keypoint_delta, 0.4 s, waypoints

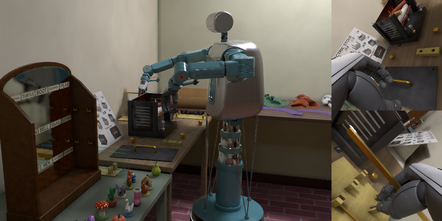R -170 509 2614, -15 99 0, -28 -4 -96, 0, tips 15 39 124, 23 53 125, 7 53 126. L 20 391 1741, 0 100 0, 57 0 -82, 34, tips 15 -22 124, 24 -71 125, 6 -71 125. Base. Camera 644, 0 22 98, 100 0 0

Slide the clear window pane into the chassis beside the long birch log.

R500458499501500501500500501t502518493i499494497m499490495 L500500500497500504503500496t500500500i500500500m500500500
